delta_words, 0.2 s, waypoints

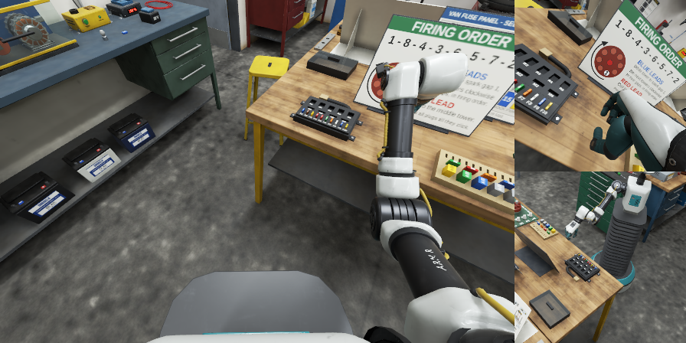R 410 410 496, -1 100 0, 52 0 85, 12, tips 17 28 107, 17 67 107, 6 44 74, -10 40 66, -22 39 60. Base. Camera 531, 0 81 59, 100 0 0

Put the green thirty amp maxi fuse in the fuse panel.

R right 6 down 3 near 4 close 1t500500500i500500500m500500500r500500500l500500500 B500500500
